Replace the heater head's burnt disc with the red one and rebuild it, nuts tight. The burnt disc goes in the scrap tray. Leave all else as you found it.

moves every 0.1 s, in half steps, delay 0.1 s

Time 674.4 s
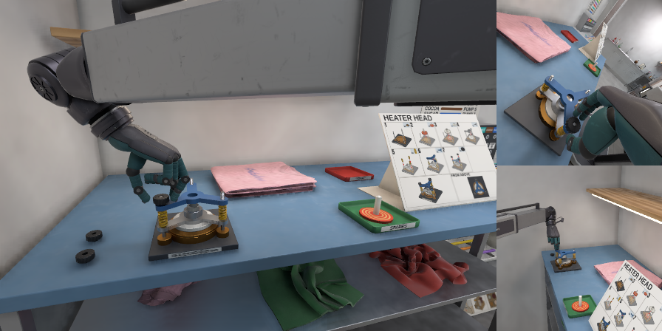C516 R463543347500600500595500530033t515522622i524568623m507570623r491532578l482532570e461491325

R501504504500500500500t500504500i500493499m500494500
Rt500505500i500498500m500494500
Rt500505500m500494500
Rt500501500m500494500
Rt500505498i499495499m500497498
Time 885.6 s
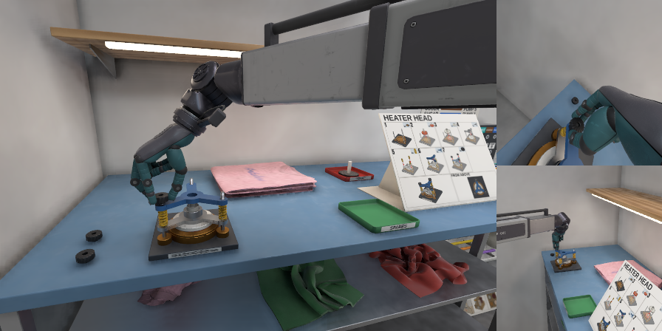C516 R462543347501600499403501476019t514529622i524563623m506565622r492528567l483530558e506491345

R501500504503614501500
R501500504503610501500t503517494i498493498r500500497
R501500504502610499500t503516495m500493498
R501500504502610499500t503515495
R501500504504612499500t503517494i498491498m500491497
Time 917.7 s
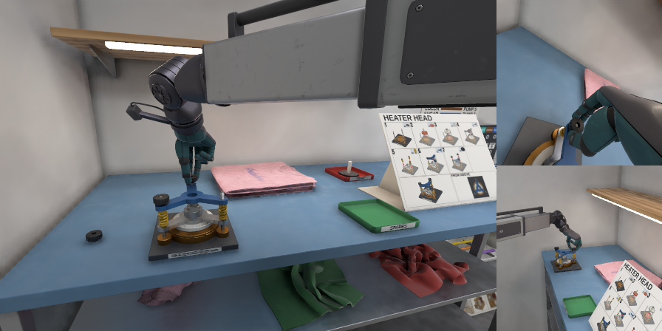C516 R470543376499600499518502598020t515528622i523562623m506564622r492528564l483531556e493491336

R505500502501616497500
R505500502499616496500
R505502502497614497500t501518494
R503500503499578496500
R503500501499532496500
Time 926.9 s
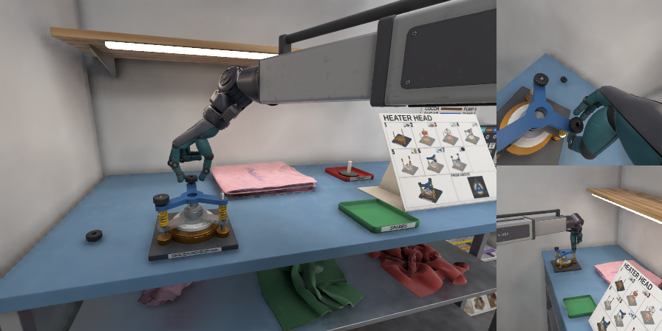C516 R470543375501600501401501486032t514524621i524571623m506571622r492532578l481532570e515490362

R502498506496384501500m501501500
R503500503497384499500
R503500501497384499500
R501502502497386499500
R501500504497422499500
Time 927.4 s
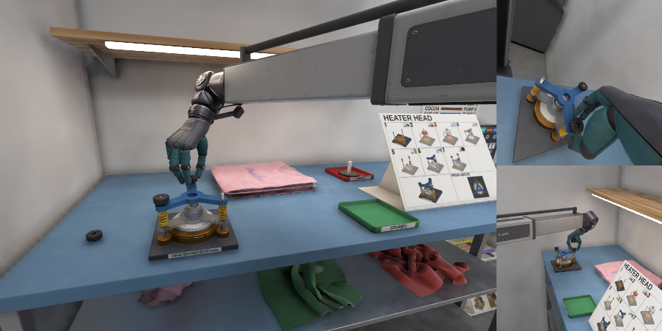C516 R470543376499600501465501406033t514524621i524571623m507572622r492532578l481532570e497491383

R501498502497468499500
hold
hold
R501500502
Rt501503500i500497500m500496500
Rt501504500i500496500
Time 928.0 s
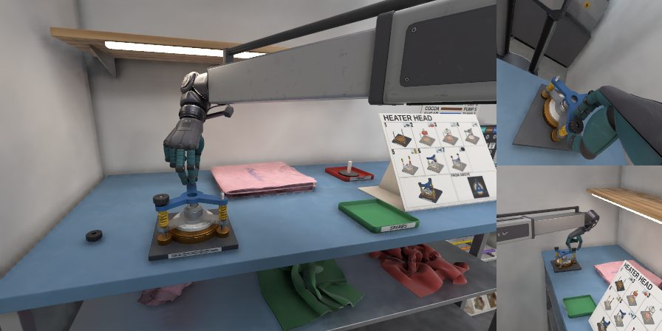C516 R470543376500600500489500401033t514524621i524571623m507572622r492532578l481532570e488491386

Rm500496500
Rt500503500i500496500m500496500
Rt500498500i500496500m500496500
Rt500501500i499500500m499500500
Rt501508498i499498499m499498499r500499498l501500498
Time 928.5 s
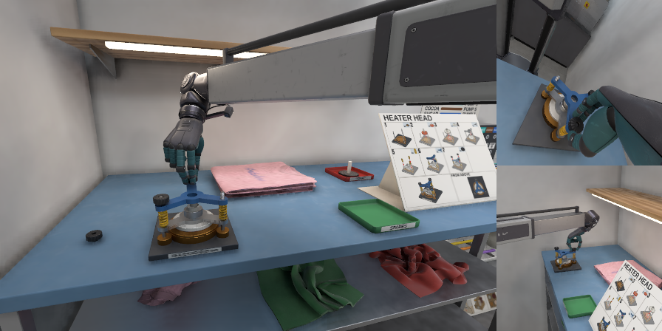C516 R470543376500600500489500401024t515527622i524565623m507566623r492532578l481532570e488491386

Rt502515496i499495499m499494498r500499496l502499496
Rt502517495i499493498m500492497
R503500501500504500500i499492498m500491497r500499496l502499496
R502500499500538500500t501516495r500499496l501499496
R502500499500584500500r500499496l501499496
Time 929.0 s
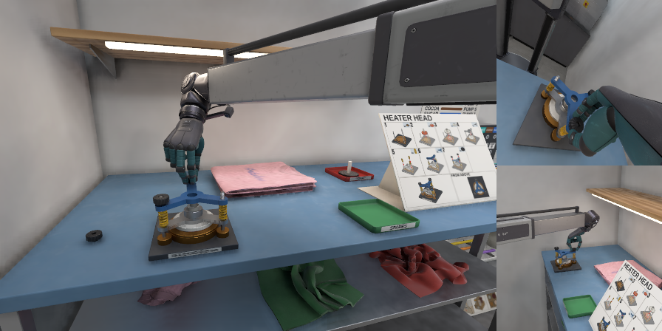C516 R470543376500600500484500401020t515529621i523564622m506565622r492530574l483531565e488491386

R502500499500608500500r500499496l501499496
R500500500500616500500r500499496l501500496
R500500500501616502500r500499496
R500500500501616502500r500499496l500500498
R501500502501616502500r500500496l500501498
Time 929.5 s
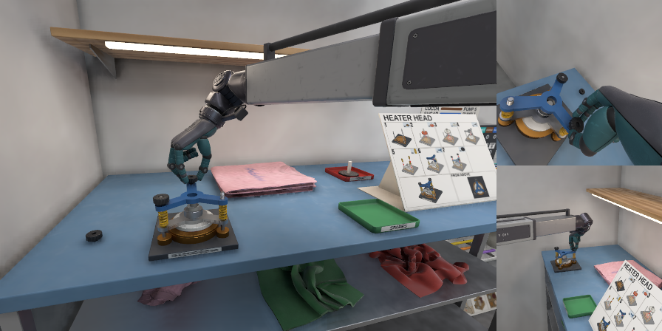C516 R470543376501600500408501460020t515530621i523564622m506565622r492529568l484530559e509491374

R501500502501616502500
R501500502503614501500r500500497
R501500502503612501500
R501500502503612501500
R501500502502610499500
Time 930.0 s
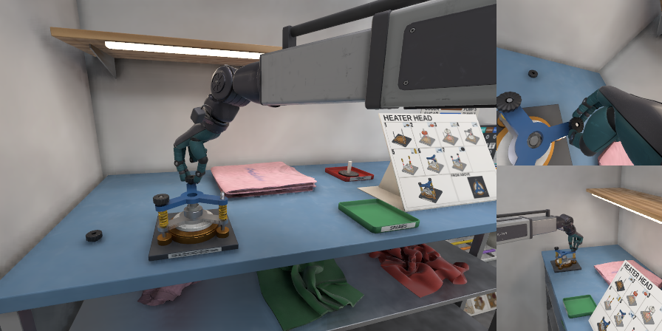C516 R470543376500600498421501561020t515530621i523564622m506566622r492529565l483531557e514491348

R501500504502612499500
R501500504502614499500
R501500504501616497500
R501500504501616497500
R501500504501616497500
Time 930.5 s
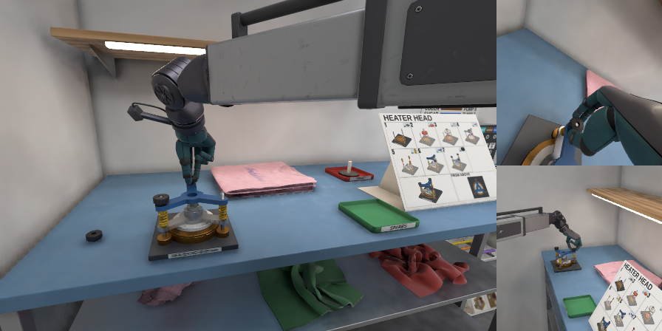C516 R470543376499600499514502599020t515530621i523564622m506565622r492529565l483531557e495491335

R503500503500616496500
R503500503499616496500
R503500503499616496500
R503500503499586496500
R503498503499540498500
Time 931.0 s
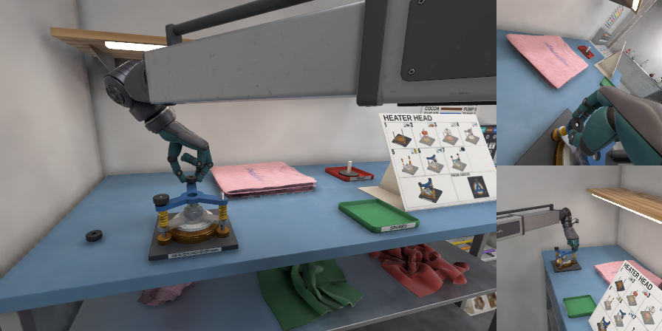C516 R470543376499600500593501537020t515529621i523564622m506565622r492529565l483531557e469491347

hold
R503500501497502499500
hold
Ri499494499r500500498
R503498501500498500500t501508498i500497500m500496499r500500499
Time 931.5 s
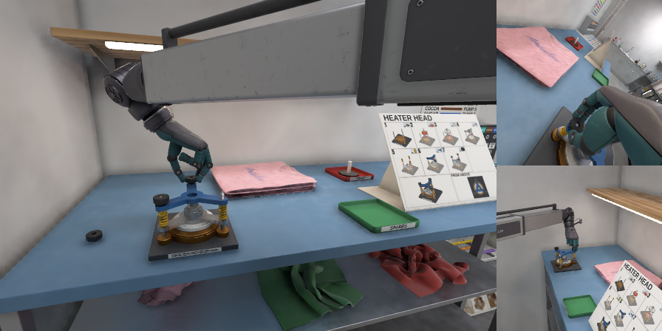C516 R470543376500600500596500528020t515529622i523564622m506565622r492529565l483531557e466491352

R503498501500496500500t500499500i500500499m500501500r500500501
Ri500501500r500500501
Rm500501500
Rt500500499i500501500m500501500r500500499
Rt500499500i500502500m500502500
R501498502500470500500t500497500i500503500m500503500
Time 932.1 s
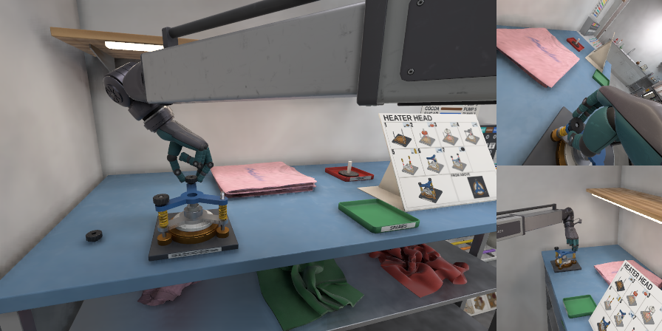C516 R470543376500600500595500530024t515527622i524565622m506567623r493529565l483531557e466491351

R501496502500424500500
R502496499500394500500m500502500r500500503l500499503
R502498499501386502500i500502500m500502500r499501505l499500504
R503498501501384502500i500503500r499501505l499500509
R503498501501384502500l500500506
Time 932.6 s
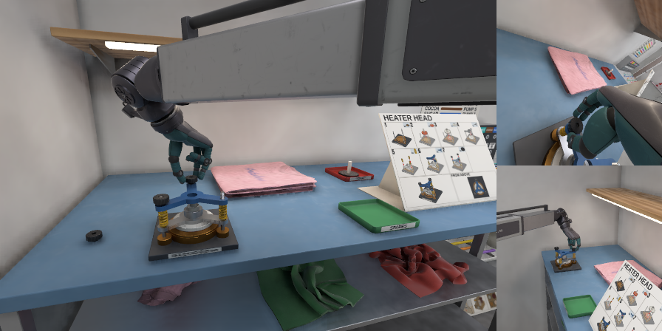C516 R470543376500600499555501583030t515524622i524568622m506570623r492529568l483531559e479491339

R502500499501384502500r500501503l500500506
R502500499501384504500r500501503l501500505
R503498501501386504500r500501503
R503498503501388504500r499501503l500501502
R503500503501390504500r499501503l500501502
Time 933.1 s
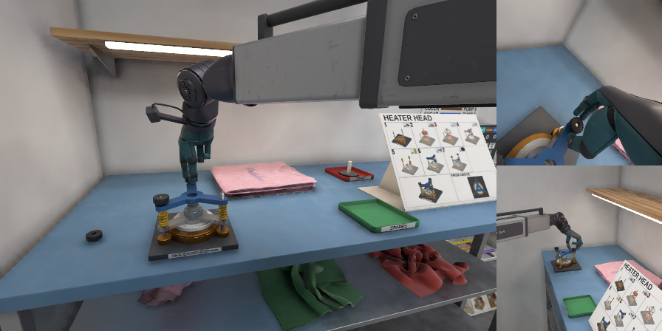C516 R470543376501600499453502588032t515524622i524571622m506571623r492531575l482530568e506490339

R505500502499390503500
R503498503499390503500r500500501l500501502
R501498504499386503500
R503498503497384503500
R503498503497384503500
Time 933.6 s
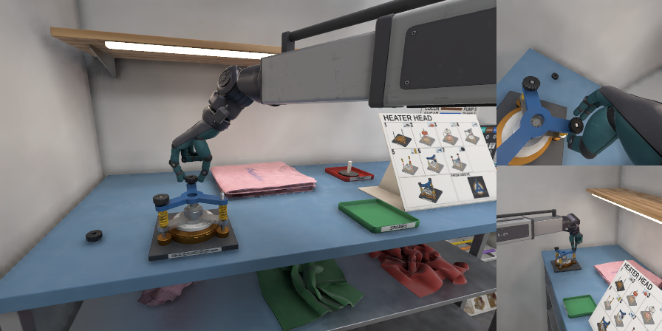C516 R470543375501600501400501505032t515524622i524571622m506571623r491531578l482532570e515491360

R503498503496384501500
R501498504497384499500
R501498504497384499500
R501502504497384499500
R501502504497406499500
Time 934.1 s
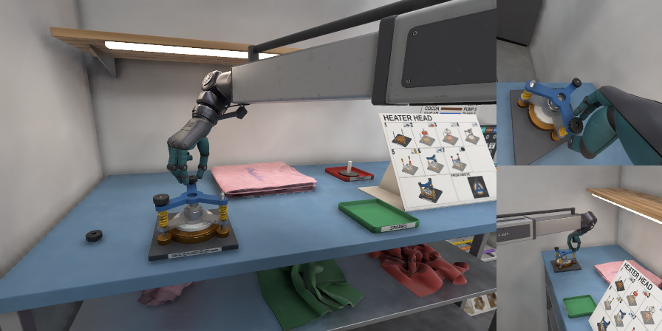C516 R470543376500600501448501414032t515524622i524571622m506571623r491531578l482532570e499491382

R501500504497452499500
R503498501497486499500
R503498501
hold
Rt500503500m500497500
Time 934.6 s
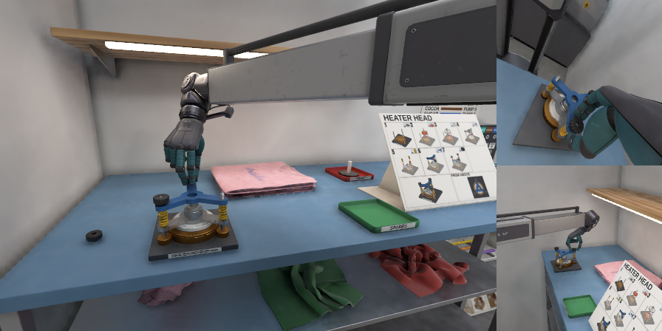C516 R470543376500600500489500401032t515524622i524571622m506571623r491531578l482532570e488491386

Rt500505500i500496500m500496500
Ri500493500m500496500
Rt500504500i500498500m500496500
Rt500499500i500498500m500496500
Rt500502499i500501500m500499500
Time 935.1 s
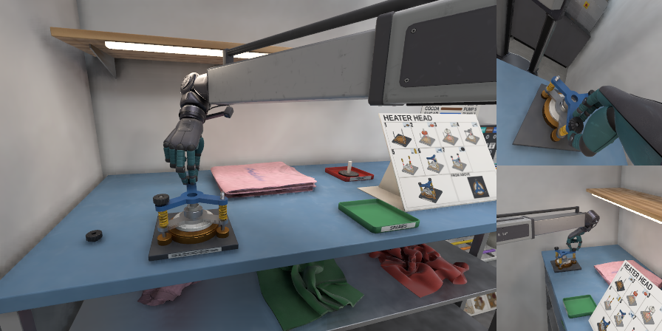C516 R470543376500600499489499401024t515527622i524567623m506567623r491531578l482532570e488491386

Rt501510497i499497499m500497498r500499497l501500498
Rt502517495i499494499m500494497r500499496l502499496
R503500501500520500500t502518494i499493499m500492497r500499496
R502500499500566500500i499493499r500499496l502500496
R502500499500602500500i499492498m499491497r500499496l502500496
R502500499500614500500r500499496l501500496
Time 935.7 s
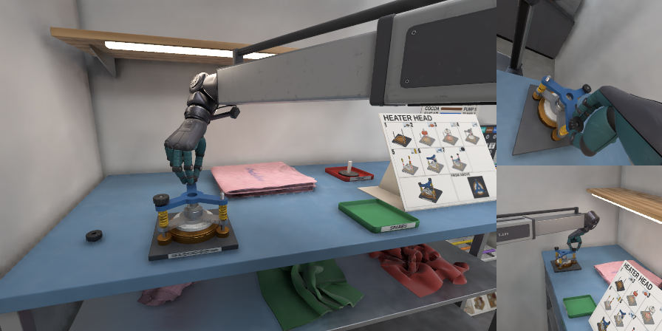C516 R470543376500600500458500409021t514530621i523565623m506566622r491530574l483531565e493491386

R500500500501616502500r500499496l501499496
R500500500501616502500m500492497r500499496l500499496
R500500500501616502500r500499496l500500497
R500500500501616502500r500499496
R500500500503616501500m500493498r500500496l500501499
